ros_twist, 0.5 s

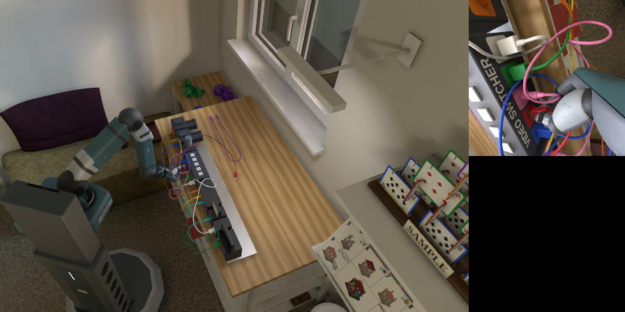R 506 -283 835, 90 -44 -8, -12 -7 -99, 0, tips 15 40 123, 16 58 126, 6 44 66. Base. Camera -648 -793 2351, 65 13 -75, 25 -97 4

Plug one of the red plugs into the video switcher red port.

twist: {linear: {x: 0.002, y: -0.001, z: 0.005}, angular: {x: 0.03, y: 0.05, z: 0.00}}
gripper: {position: 0.000}
thumb: {thumb_x: 0.000, thumb_y: 0.000, thumb_z: 0.000}
index: {index_x: 0.000, index_y: 0.000, index_z: 0.000}
middle: {middle_x: 0.000, middle_y: 0.000, middle_z: 0.000}
cmd_vel: {linear: {x: 0.000, y: 0.000}, angular: {z: 0.000}}
